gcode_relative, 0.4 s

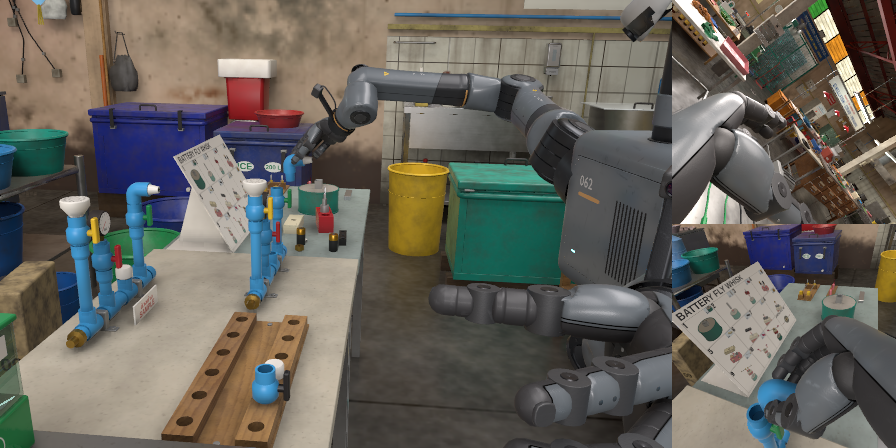R 540 -627 236, 66 -6 -75, -10 -100 0, 21, tips 17 27 123, 25 64 124, 6 64 125, -14 43 56. L 495 503 344, 100 0 7, 0 -100 1, 96, tips 17 13 122, 29 -106 123, 6 -107 125, -18 -107 121. Base. Camera 595 738 479, -11 -95 -29, -99 10 2

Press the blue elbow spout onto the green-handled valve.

T1 G91 G1 X31.6 Y-6.0 Z-9.3 A1.4 B7.2 C1.8 S6.3
